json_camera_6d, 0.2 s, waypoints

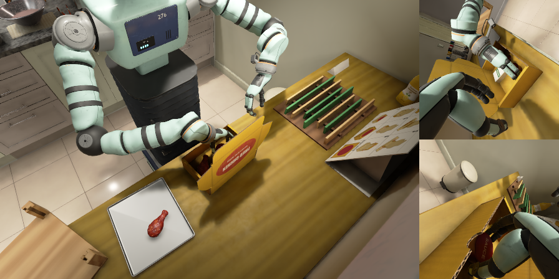R 48 33 801, 22 73 65, 75 -55 36, 49, tips 12 7 105, 19 69 105, 3 69 106. L 159 -105 740, 26 74 62, 69 -59 42, 40, tips 13 -13 104, 18 -65 105, 4 -65 106. Base. Camera 1445, -3 -57 -82
{"right": {"position": [0.048, 0.033, 0.801], "rotation": [-0.620, -0.411, 0.668, 0.753, -0.550, 0.361], "gripper": 0.049, "thumb": [0.012, 0.007, 0.105], "index": [0.019, 0.069, 0.105], "middle": [0.003, 0.069, 0.106]}, "left": {"position": [0.159, -0.105, 0.740], "rotation": [-0.676, -0.319, 0.664, 0.691, -0.588, 0.420], "gripper": 0.040, "thumb": [0.013, -0.013, 0.104], "index": [0.018, -0.065, 0.105], "middle": [0.004, -0.065, 0.106]}, "base": [0.000, 0.000, 0.000]}

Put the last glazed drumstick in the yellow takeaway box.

{"right": {"position": [0.047, 0.024, 0.787], "rotation": [-0.620, -0.411, 0.668, 0.753, -0.549, 0.362], "gripper": 0.049, "thumb": [0.012, 0.008, 0.105], "index": [0.018, 0.069, 0.105], "middle": [0.003, 0.070, 0.106]}, "left": {"position": [0.159, -0.105, 0.740], "rotation": [-0.675, -0.319, 0.665, 0.691, -0.589, 0.419], "gripper": 0.039, "thumb": [0.012, -0.014, 0.104], "index": [0.018, -0.066, 0.105], "middle": [0.004, -0.065, 0.105]}, "base": [0.000, 0.000, 0.000]}
